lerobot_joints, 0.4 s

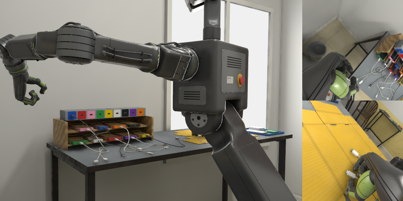R joints 78 52 -115 43 -85 95 -19, 397 -575 -2, 1 -5 -100, -98 -20 0, 11, tips 17 28 106, 18 66 107, 6 43 74, -10 40 66, -21 39 60. L joints 114 78 -112 76 -52 77 -121, 471 416 265, -5 -90 -42, -55 -33 77, 6, tips 17 -32 106, 18 -62 108, 6 -43 74, -10 -40 66, -21 -39 59. Torso joints 423. Base. Camera -494 976 303, 63 -77 -5, -77 -64 1
{"right_j1.pos": 77.6, "right_j2.pos": 51.8, "right_j3.pos": -115.1, "right_j4.pos": 43.3, "right_j5.pos": -84.8, "right_j6.pos": 94.7, "right_j7.pos": -19.3, "right_grip.pos": 12, "right_thumb_x.pos": 17.0, "right_thumb_y.pos": 28.1, "right_thumb_z.pos": 106.3, "right_index_x.pos": 17.7, "right_index_y.pos": 65.9, "right_index_z.pos": 107.4, "right_middle_x.pos": 6.4, "right_middle_y.pos": 43.2, "right_middle_z.pos": 74.4, "right_ring_x.pos": -9.8, "right_ring_y.pos": 40.0, "right_ring_z.pos": 66.3, "right_little_x.pos": -21.4, "right_little_y.pos": 39.0, "right_little_z.pos": 59.7, "left_j1.pos": 113.9, "left_j2.pos": 78.3, "left_j3.pos": -112.0, "left_j4.pos": 76.2, "left_j5.pos": -52.2, "left_j6.pos": 76.7, "left_j7.pos": -120.7, "left_grip.pos": 6, "left_thumb_x.pos": 17.3, "left_thumb_y.pos": -32.1, "left_thumb_z.pos": 106.4, "left_index_x.pos": 17.8, "left_index_y.pos": -62.4, "left_index_z.pos": 107.9, "left_middle_x.pos": 6.0, "left_middle_y.pos": -43.3, "left_middle_z.pos": 74.0, "left_ring_x.pos": -9.6, "left_ring_y.pos": -40.4, "left_ring_z.pos": 66.3, "left_little_x.pos": -20.9, "left_little_y.pos": -39.4, "left_little_z.pos": 59.3, "t1.pos": 423.1, "forward.pos": 0.0, "left.pos": 0.0, "turn_left.pos": 0.0}

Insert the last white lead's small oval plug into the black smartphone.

{"right_j1.pos": 77.4, "right_j2.pos": 51.7, "right_j3.pos": -115.1, "right_j4.pos": 43.2, "right_j5.pos": -84.7, "right_j6.pos": 94.5, "right_j7.pos": -19.3, "right_grip.pos": 5, "right_thumb_x.pos": 17.2, "right_thumb_y.pos": 33.0, "right_thumb_z.pos": 106.2, "right_index_x.pos": 17.8, "right_index_y.pos": 61.7, "right_index_z.pos": 107.3, "right_middle_x.pos": 6.4, "right_middle_y.pos": 43.7, "right_middle_z.pos": 74.3, "right_ring_x.pos": -9.9, "right_ring_y.pos": 40.0, "right_ring_z.pos": 65.7, "right_little_x.pos": -20.7, "right_little_y.pos": 39.0, "right_little_z.pos": 59.3, "left_j1.pos": 113.8, "left_j2.pos": 78.3, "left_j3.pos": -112.0, "left_j4.pos": 76.1, "left_j5.pos": -52.2, "left_j6.pos": 76.7, "left_j7.pos": -120.7, "left_grip.pos": 6, "left_thumb_x.pos": 17.1, "left_thumb_y.pos": -31.7, "left_thumb_z.pos": 106.4, "left_index_x.pos": 17.7, "left_index_y.pos": -62.2, "left_index_z.pos": 107.6, "left_middle_x.pos": 5.7, "left_middle_y.pos": -43.8, "left_middle_z.pos": 73.6, "left_ring_x.pos": -9.7, "left_ring_y.pos": -40.4, "left_ring_z.pos": 66.3, "left_little_x.pos": -21.5, "left_little_y.pos": -39.5, "left_little_z.pos": 58.8, "t1.pos": 422.9, "forward.pos": 0.0, "left.pos": 0.0, "turn_left.pos": 0.0}
